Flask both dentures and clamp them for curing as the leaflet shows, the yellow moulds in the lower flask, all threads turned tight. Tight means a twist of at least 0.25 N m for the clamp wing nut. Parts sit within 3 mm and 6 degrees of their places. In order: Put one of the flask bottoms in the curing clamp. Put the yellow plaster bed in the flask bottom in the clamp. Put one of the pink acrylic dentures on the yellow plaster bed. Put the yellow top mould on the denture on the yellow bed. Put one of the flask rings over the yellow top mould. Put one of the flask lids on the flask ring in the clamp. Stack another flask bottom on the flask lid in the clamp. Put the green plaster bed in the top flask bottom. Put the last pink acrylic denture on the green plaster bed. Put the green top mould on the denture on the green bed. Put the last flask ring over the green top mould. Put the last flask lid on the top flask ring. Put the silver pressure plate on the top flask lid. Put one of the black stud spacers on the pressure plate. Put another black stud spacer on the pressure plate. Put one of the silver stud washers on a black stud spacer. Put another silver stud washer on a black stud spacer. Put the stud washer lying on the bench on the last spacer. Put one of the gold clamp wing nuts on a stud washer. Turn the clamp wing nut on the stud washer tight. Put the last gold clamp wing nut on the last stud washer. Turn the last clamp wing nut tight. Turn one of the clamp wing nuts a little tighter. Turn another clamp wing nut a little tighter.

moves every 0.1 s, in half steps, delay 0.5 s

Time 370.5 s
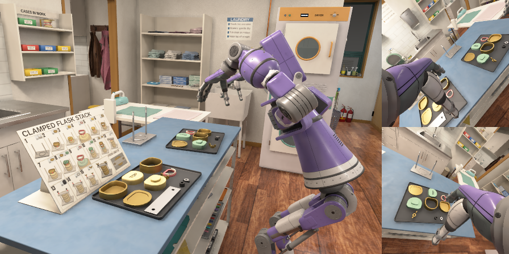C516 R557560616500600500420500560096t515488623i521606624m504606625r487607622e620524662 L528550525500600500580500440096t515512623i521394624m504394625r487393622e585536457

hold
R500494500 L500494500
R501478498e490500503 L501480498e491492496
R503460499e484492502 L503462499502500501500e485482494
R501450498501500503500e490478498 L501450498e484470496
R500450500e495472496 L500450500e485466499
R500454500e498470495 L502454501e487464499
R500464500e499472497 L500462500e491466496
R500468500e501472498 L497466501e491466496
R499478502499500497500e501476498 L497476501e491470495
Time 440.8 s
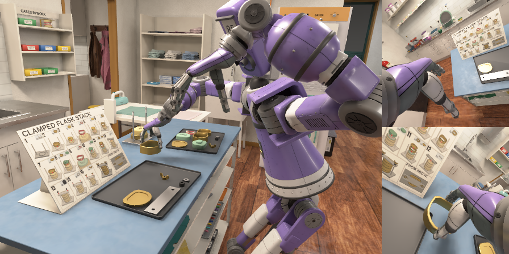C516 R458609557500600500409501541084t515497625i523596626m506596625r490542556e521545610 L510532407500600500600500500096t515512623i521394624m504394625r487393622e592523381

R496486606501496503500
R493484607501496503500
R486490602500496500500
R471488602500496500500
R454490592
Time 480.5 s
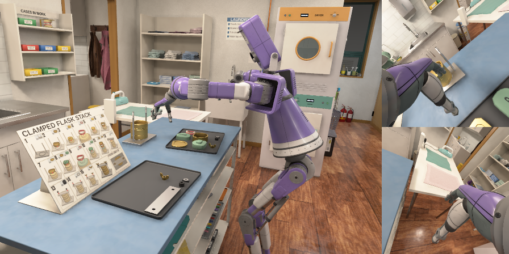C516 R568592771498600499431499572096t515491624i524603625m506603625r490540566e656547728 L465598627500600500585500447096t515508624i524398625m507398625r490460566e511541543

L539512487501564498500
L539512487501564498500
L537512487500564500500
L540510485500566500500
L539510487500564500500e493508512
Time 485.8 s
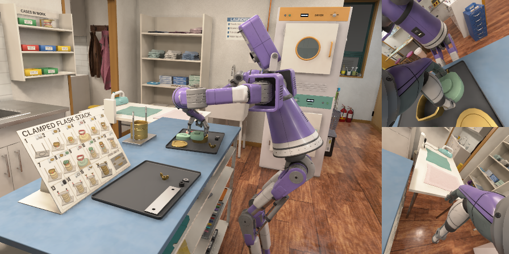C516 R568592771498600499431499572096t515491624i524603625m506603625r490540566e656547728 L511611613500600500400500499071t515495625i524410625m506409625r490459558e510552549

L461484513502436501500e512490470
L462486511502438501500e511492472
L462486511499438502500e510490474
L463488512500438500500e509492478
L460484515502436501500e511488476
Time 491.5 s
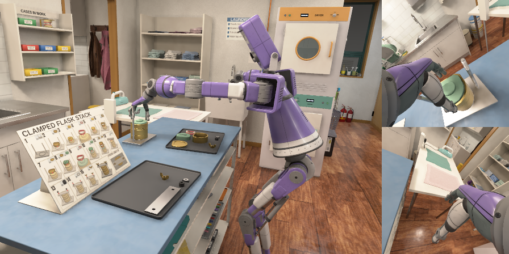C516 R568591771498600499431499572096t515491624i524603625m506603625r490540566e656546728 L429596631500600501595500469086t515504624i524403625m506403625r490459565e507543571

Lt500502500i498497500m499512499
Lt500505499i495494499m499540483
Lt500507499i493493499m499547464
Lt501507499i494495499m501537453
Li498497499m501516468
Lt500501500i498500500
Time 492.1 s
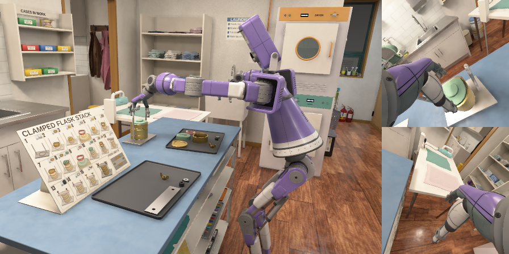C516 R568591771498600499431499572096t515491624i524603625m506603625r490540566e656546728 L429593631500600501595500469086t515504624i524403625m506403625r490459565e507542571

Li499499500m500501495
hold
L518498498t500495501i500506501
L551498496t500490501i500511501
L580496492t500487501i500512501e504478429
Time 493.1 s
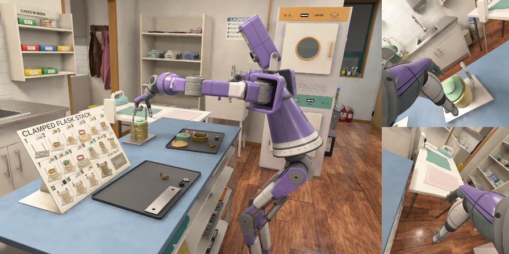C516 R568592771498600499431499572096t515491624i524603625m506603625r490540566e656546728 L437593631500600501595500469059t515505624i515405627m506457574r490459565e507540561

L569522544499558497500t499500495i500501494e501508492
L565528555501564498500t500494497i501506498m500500499r500501500e498508506
L562530561501564498500t501482496i501515499m500500497r500500497e495512518
L560530562500562500500t500500498i500499499m500500501r500501500e494516526
L559532559500560500500t500498498i500503496m500499500r500500499e493516534
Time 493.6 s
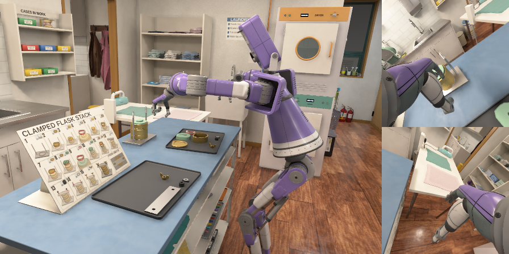C516 R568592771498600499431499572096t515491624i524603625m506603625r490540566e656546728 L463595633500600500591501458037t516488620i515416622m506457574r490459565e509539551

L559532559500562500500t500494498i501507496m500500498r500499498e493518540
L560532562500562500500t500505500i500495500m500500501r500500501e494524549
L560532562500562500500t500501500i500499500m500501500r500499500e496528554
L558532561500562500500t500505495i500496493m500500503r500500503
L560538562500562500500t499505496i499496496
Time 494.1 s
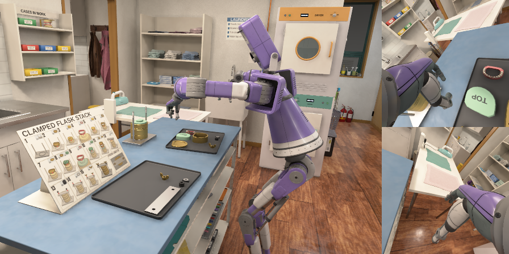C516 R568591771498600499431499572096t515491624i524603625m506603625r490540566e656546728 L481602649500600500552500415026t516481615i516424617m506457573r490460565e508542557

L549544551502552501500t498507499i499493500
L536552535502538501500t500506502
L521544519500522500500
L507520505500508500500
L500504500
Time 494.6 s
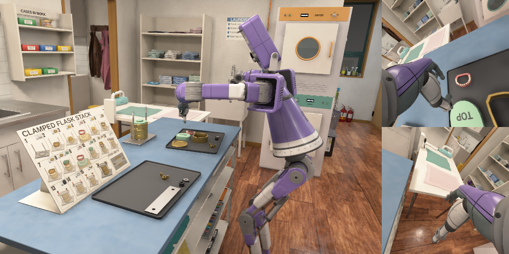C516 R568591771498600499431499572096t515491624i524603625m506603625r490540566e656546728 L497612666500600499496499400027t516483612i516425612m506457574r490459565e507551573

hold
hold
L500524500
L499548502e505520508
L500554500
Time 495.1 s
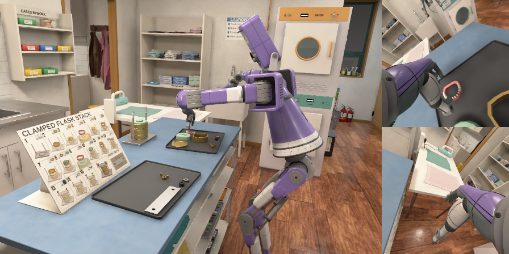C516 R568591771498600499431499572096t515491624i524603625m506603625r490540566e656546728 L504621673500600500471500404038t516490613i515417614m506456575r490459566e509558580

L500542500
L500524500
hold
Lt499499500
hold
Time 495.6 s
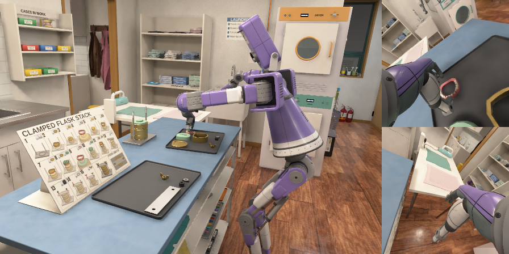C516 R568592771498600499431499572096t515491624i524603625m506603625r490540566e656546728 L504629673500600500472500404038t516489613i515417614m506456575r490459566e510562581

Lt499496496i500503496
L500504500t501495494i501505494
L500504500t501495495
L500502500t501496497i501504498
L500504500t500500499i500499500
Lt500498500i500502500m500500499r500500499
L500504500t500497500i500504499m500500497r500500497
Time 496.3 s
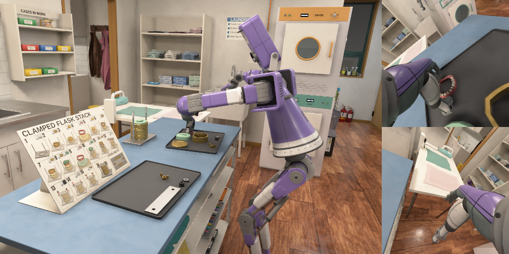C516 R568592771498600499431499572096t515491624i524603625m506603625r490540566e656546728 L504632673500600500472500404035t515487611i515420612m506456575r490459566e510564581

hold
L500506500t500496499m500500497r500500497
Lm500500497r500500497
Lm500500497r500500497
Lm500500497r500500497
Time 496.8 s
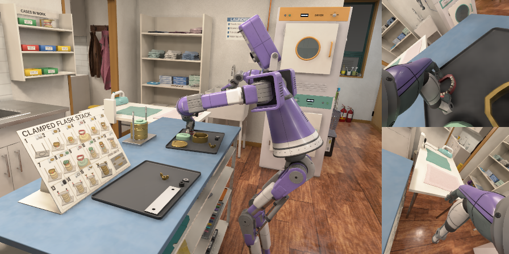C516 R568591771498600499431499572096t515491624i524603625m506603625r490540566e656546728 L504633673500600500472500404030t516484607i516422608m506456573r490459565e510564582

hold
Li501504499m500500497r500499498
hold
hold
L501496498m500499498r500499498
L501484498
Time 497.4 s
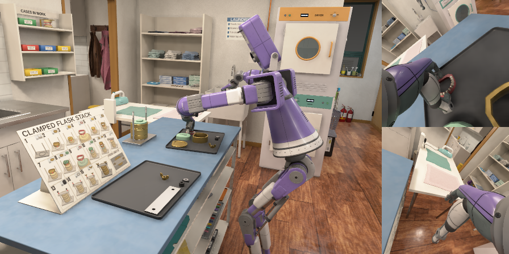C516 R568591771498600499431499572096t515491624i524603625m506603625r490540566e656546728 L504633673500600500472500404029t516483607i516422608m506456567r490459559e510564582

L500466500
L498452499
L494446493500496500500e491464486
L486446486500488500500e490460477
L467452468500468500500e489458455
L451462449500448500500e491456439
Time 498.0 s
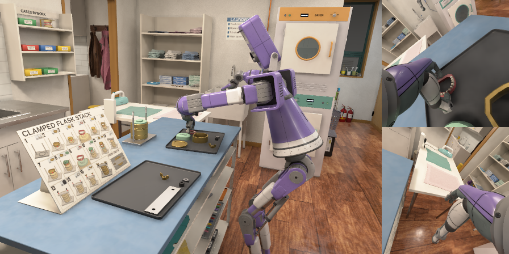C516 R568592771498600499431499572096t515491624i524603625m506603625r490540566e656546728 L504629673500600500472500404030t516483607i516422608m506455564r490458557e510563581

L442468439501438498500e495456434
L439468436501436498500
L439470436498436499500
L436468437500434500500
L438470438500434500500
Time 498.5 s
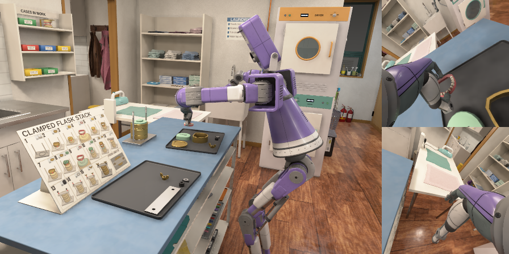C516 R568591771498600499431499572096t515491624i524603625m506603625r490540566e657546728 L497616666499600500495500400030t516483607i516422608m506455564r490458557e507552571

L438470438498434499500
L436468439500436500500e506480474
L433470440500434500500e504478484
L431474446500434500500
L429480457498440499500
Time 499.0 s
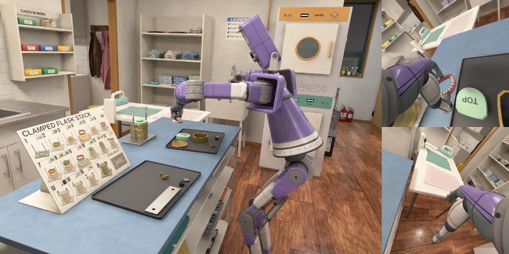C516 R568592771498600499431499572096t515491624i524603625m506603625r490540566e656546728 L480607648500600500554500416030t516483607i516422608m506455564r490458557e508544555

L413482471498460499500
L402488482500484500500
L393494493
L396500503499500502500
L408510510
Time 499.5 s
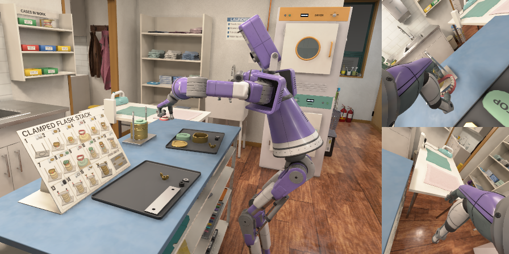C516 R568591771498600499431499572096t515491624i524603625m506603625r490540566e656546728 L461600632500600500592500462030t516483607i516422608m506455564r490458557e509540552

L430516509
L461512506
L486506503
hold
hold
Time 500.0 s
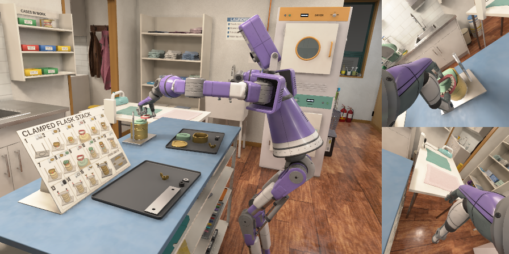C516 R568591771498600499431499572096t515491624i524603625m506603625r490540566e656546728 L434599630501600500595499469030t516483607i516422608m506455564r490458557e507543567

L502508501500498500500e500494500
L503514499
L503516499502498501500
L501520498
L500514500
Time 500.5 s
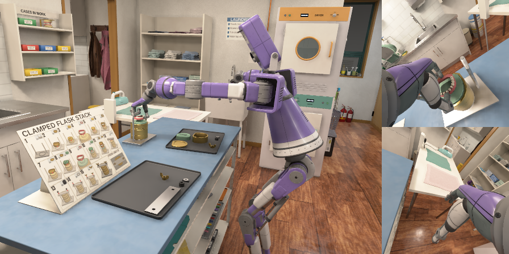C516 R568591771498600499431499572096t515491624i524603625m506603625r490540566e656546728 L429600631500600500595500469030t516483607i516422608m506455564r490458557e507545572

hold
hold
hold
Lt500498500i500504499
Lt500499500i500501500
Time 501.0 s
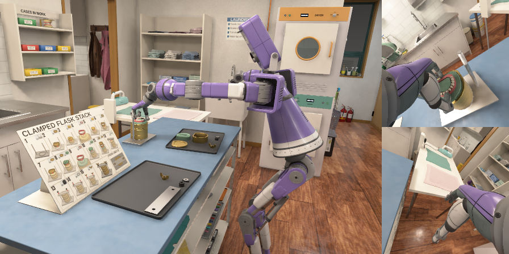C516 R568591771498600499431499572096t515491624i524603625m506603625r490540566e656546728 L429604631500600501595500470030t516483607i516422608m506455564r490458557e507546572

Lt500501500i500500501
Lt500501500i500498502
Lt500502501i500498504
Lt499503502i499497505
Lt499504503i499497505
Li499496505
Li500496504
L499506497i500495503
L499506497
L500504500i500494502
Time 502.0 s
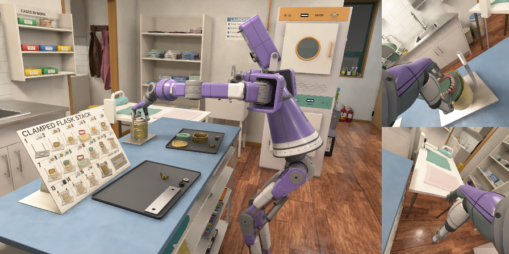C516 R568591771498600499431499572096t515491624i524603625m506603625r490540566e656546728 L429604631500600501595500470034t516486608i516420612m506455564r490458557e507546572

L500502500i500494501
L498500499i500494501
L498494499
L500482500i499497500
L500470500t500500502i499502498m500501502r500501502
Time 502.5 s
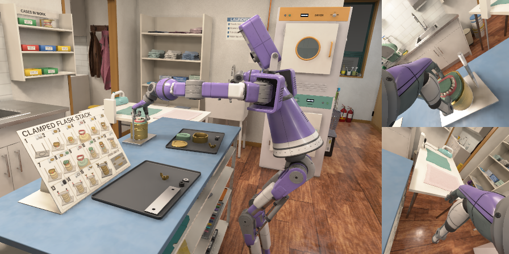C516 R568592771498600499431499572096t515491624i524603625m506603625r490540566e656546728 L429603631499600501595501470036t515488610i516419615m506455564r490458557e507546571

L500466500i500504497m500501505r500501505
L500472500t500500501i500504497m500501507r500501505
L500482500m500500506r500501506
Lm500500505
Lr500501503
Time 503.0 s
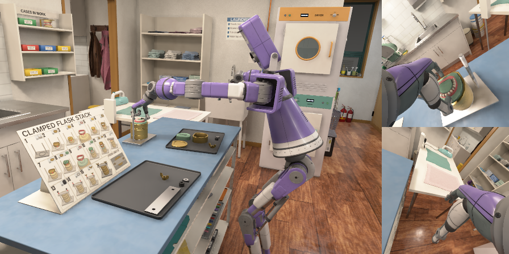C516 R568592771498600499431499572096t515491624i524603625m506603625r490540566e656546728 L429600631500600501595500470039t515488610i515413616m506455564r490458557e507544571

L500500500r500500502
hold
Lt501502503i500497504m500500504
Lt502508509i502489510m499499521
Lt501516511i503482511m498478542
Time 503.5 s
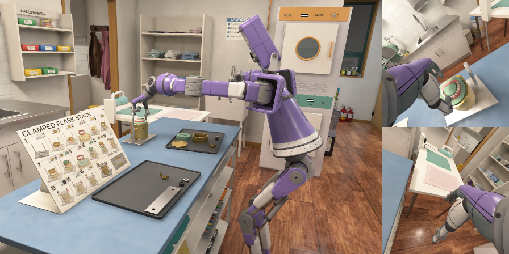C516 R568591771498600499431499572096t515491624i524603625m506603625r490540566e656546728 L429595631500600501595500470036t515488612i515418613m506457573r490460565e507542571

Lt500519508i507482507m499445545
Lt499515503i506491503m501446529
Lt500507501i505498501m502459509
Lt499503500i502499500m501482500
hold
L506500500t499497501i501502501m500503500
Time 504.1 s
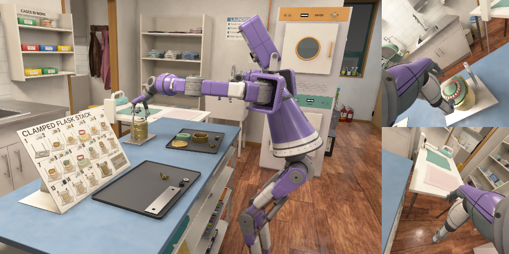C516 R568591771498600499431499572096t515491624i524603625m506603625r490540566e656546728 L429595631500600501595500470061t516500622i517402624m505447607r490459566e507542571

L533500498t500494501i500505501m500504500
L565498493t500493501m500504500
L587496491i500504500m500504500e505480431
L599498493t500498501i500501500m500501500e510476435
L605504500t500488502i500505501m500506500r500500498
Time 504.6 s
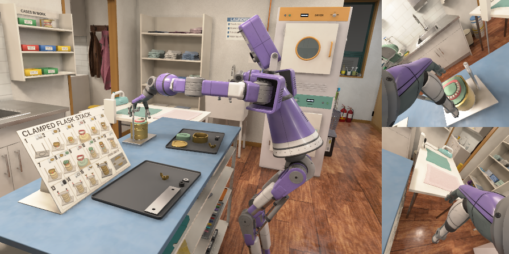C516 R568591771498600499431499572096t515491624i524603625m506603625r490540566e656546728 L429595631500600501595500470096t515512623i523395625m506394626r490459566e507542571

L598510506499494497500t500499500i500499500m501500500r500501500
L574512509499472497500t500491501i500504501m500505500r500500499
L555514513499450497500t500484500i500508501m500508500r500500497
L546516515498440499500t501479500i500511501m500510500r500500497
L542516518498438499500t500509499i500495499m500497500r500500502e493500564
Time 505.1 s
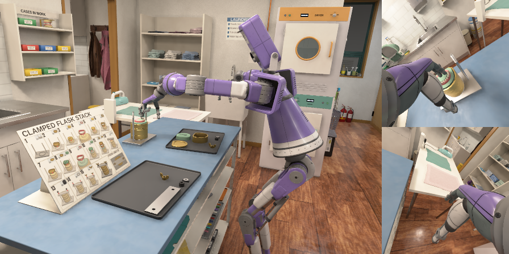C516 R568591771498600499431499572096t515491624i524603625m506603625r490540566e656546728 L450595630499600501595501470089t515504625i523402626m506401626r490459566e509538554

L541518520500438500500t500518498i500492498e495502575
L541520522500438500500t499519498e498506577
L541522522498438499500
L539524521498440499500
L540522524500440500500e510514575
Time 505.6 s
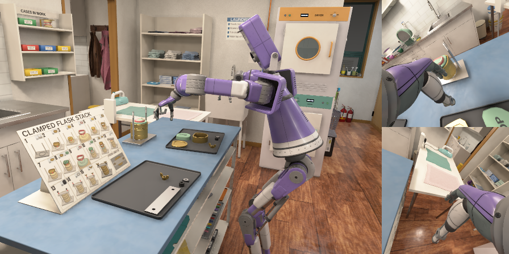C516 R568592771498600499431499572096t515491624i524603625m506603625r490540566e656546728 L468598633500600500600500507057t516483626i523412627m506411626r490460563e508538563

L540522524500440500500e515494577
L542524525500438500500e521486579
L542526525500438500500e523498573
L537528521500440500500e521516562
L532532517501444498500
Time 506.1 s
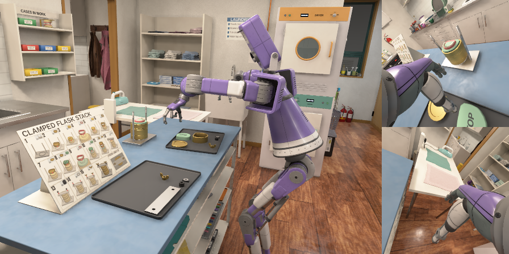C516 R568592771498600499431499572096t515491624i524603625m506603625r490540566e656546728 L479604639500600500579500561086t515504624i523403625m506403626r490460566e508542583

L525538514501456498500
L518542509500474500500
L510530506500488500500
hold
L500500500
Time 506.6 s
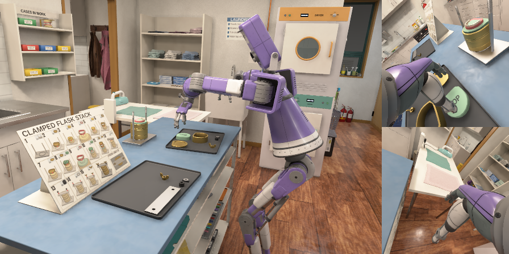C516 R568592771498600499431499572096t515491624i524603625m506603625r490540566e656546728 L490612645500600500532500595086t515504624i523403625m506403626r490460566e514544601

hold
L500502500
L500520500
L500538500500498500500
L500542500
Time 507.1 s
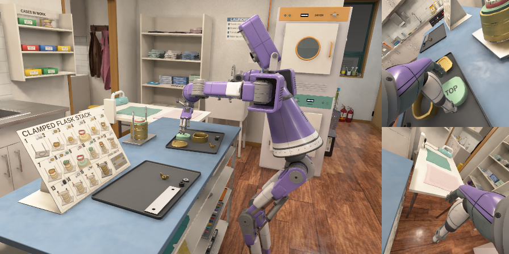C516 R568591771498600499431499572096t515491624i524603625m506603625r490540566e656546728 L494618647500600500515500599086t515504624i523403625m506403626r490460566e515549604

L498534499
L500518500
hold
L500500500
hold
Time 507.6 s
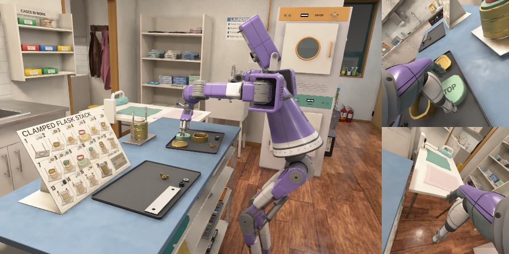C516 R568592771498600499431499572096t515491624i524603625m506603625r490540566e656546728 L494624647500600500514500599086t515504624i523403625m506403626r490460566e516553605

Lt500497500i500503500m500502500
Lt500495500i500506500m500504500
Lt500495500m500504500
Lt500495500i500506500m500504500
Lt500495500i500506500m500505500
Lt500501500i500501500
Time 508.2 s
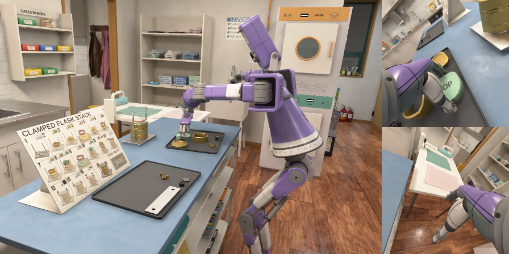C516 R568591771498600499431499572096t515491624i524603625m506603625r490540566e656546728 L493627647500600500514500599085t515503624i523403625m506403626r490460566e517554606

Lt500499500i500501500m500500499
Lt501486500i500507500m500504499r500500498
Lt501472499i499513500m500510499r500500497
Lt502465497i499517500m500515499
L500494500i499518500r500500497
L500468500t502466496i499519500m500517498r500500497
L498442499500502500500i499519499
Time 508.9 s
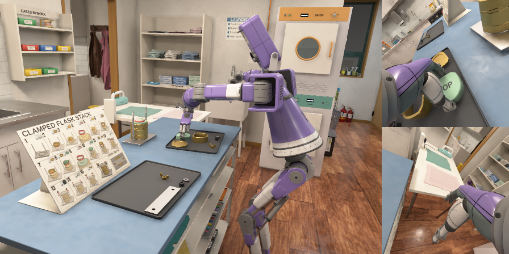C516 R568591771498600499431499572096t515491624i524603625m506603625r490540566e656546728 L493627647500600500514500599074t515498624i524410625m506409625r490460566e517554606

L491432495500514500500r500500497e488452482
L481440488500530500500e485450473
L470454484500544500500r500499497e483456461
L463466479500556500500e481460454
L461470479500560500500e482462446
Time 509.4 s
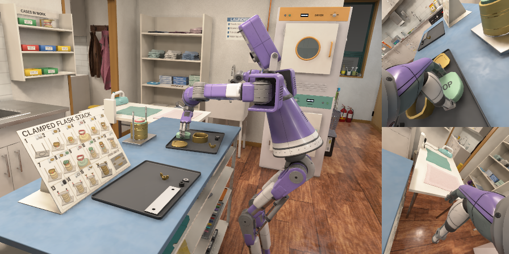C516 R568591771498600499431499572096t515491624i524603625m506603625r490540566e656546728 L493621647500600500515500599071t515496625i524411625m507410625r490460561e516551604

L461470479500560500500t503465495r500499498e484464440
L461472479500560500500e486470437
L461470479500560500500e489468434
L462472477500560500500e492470431
L459470478500562500500e495478425
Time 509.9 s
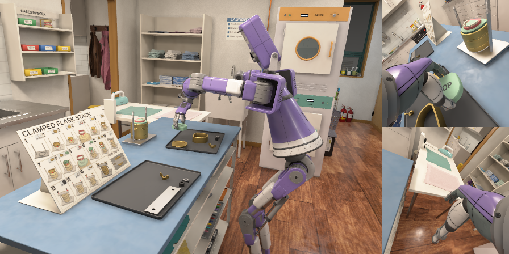C516 R568591771498600499431499572096t515491624i524603625m506603625r490540566e656546728 L485608642500600500555500583071t515496625i524411625m507410625r490459558e511539593

L461472479500560500500e499480425
L459472480500560500500
L456474481500562500500
L457478483500560500500
L454480486500558500500
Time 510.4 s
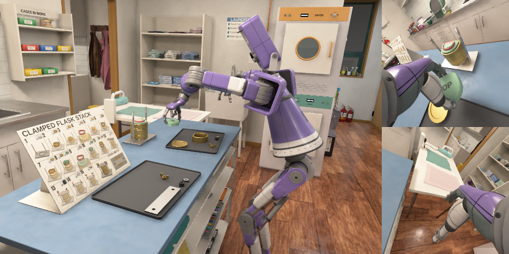C516 R568592771498600499431499572096t515491624i524603625m506603625r490540566e656546728 L474601636500600500592500539070t515496625i524411625m507410625r490458556e508531574

L447480488500552500500e505500464
L428482492502532501500e500502494
L406484494e496506522
L397494501
L400498509
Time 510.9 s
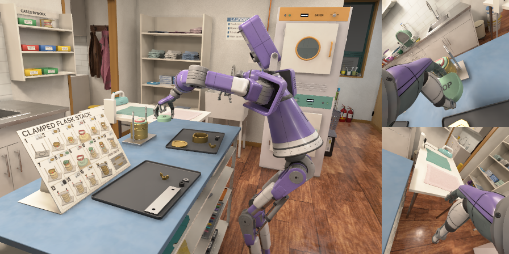C516 R568591771498600499431499572096t515491624i524603625m506603625r490540566e656546728 L462594631500600500598500482070t515496625i524411625m507410625r490458556e509530556

L415512508
L435514507
L464512503
hold
hold
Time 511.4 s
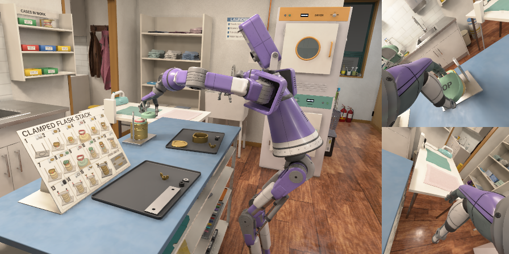C516 R568592771498600499431499572096t515491624i524603625m506603625r490540566e656546728 L438591630501600500595500469070t515496625i524411625m507410625r490458556e508533564

L502500501
hold
L503508503497496501500
L504516506497492503500
L502524505497492503500
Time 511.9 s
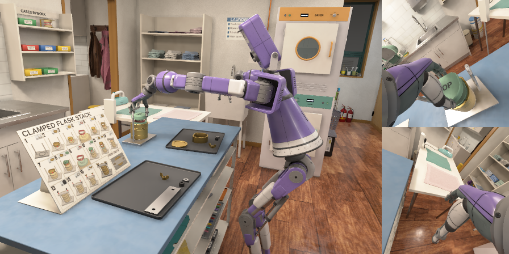C516 R568591771498600499431499572096t515491624i524603625m506603625r490540566e656546728 L429593631500600500595500469070t515496625i524411625m507410625r490458556e507538573

L501526503
L500516500
hold
L501502498
hold
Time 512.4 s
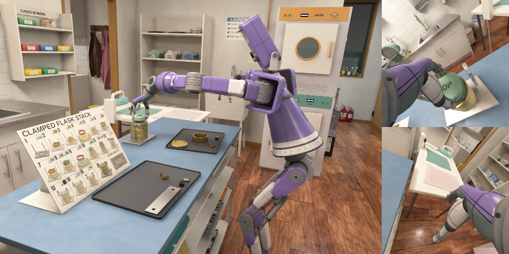C516 R568591771498600499431499572096t515491624i524603625m506603625r490540566e656546728 L429597632498600498596501473070t515496625i524411625m507410625r490458556e507539574

Lt502474498i499513500m499513499r500499500
Lt501491500i500505500m500504500
Lt500501500i500499500m500499500r500501500
Lt500501500i500499500m500499500r500501500
Lt500501500i500498500m500498500
Lt500501500i500498500m500498500
Lt500505500i500495500m500494500r500500502
Lt500510500i500490500m500490500r500501505
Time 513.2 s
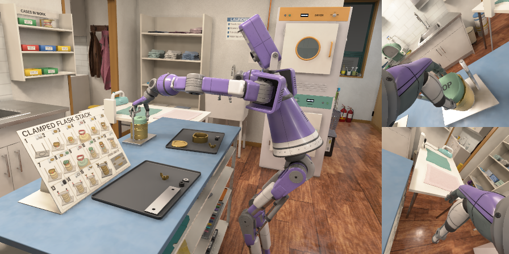C516 R568592771498600499431499572096t515491624i524603625m506603625r490540566e656546728 L429599632498600498596501473072t516497624i524411625m507410626r490457556e507540574

Li499494501r500502507
Li499496501r500502506
Li500498500r500500505
Lr500500503
L499494502
L502470501
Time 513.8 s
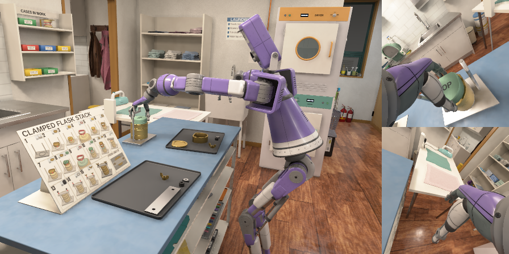C516 R568591771498600499431499572096t515491624i524603625m506603625r490540566e656546728 L429599632498600498596501473091t515507624i524401625m507400626r490459559e507540574

L511450500
L543458495e503456458
L576480491
L595492487
L603498488
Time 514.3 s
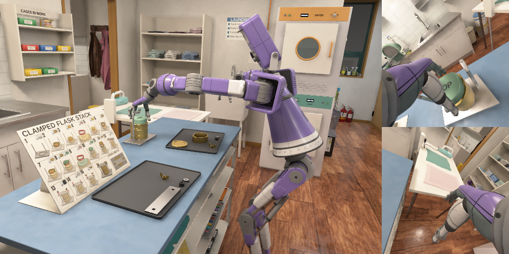C516 R568592771498600499431499572096t515491624i524603625m506603625r490540566e656546728 L429598632498600498596501473096t515509624i524399626m507398626r490460566e507538574

L605506493e511478450
L606512498
L604520504
L602528509500498496500
L598534512e497504503
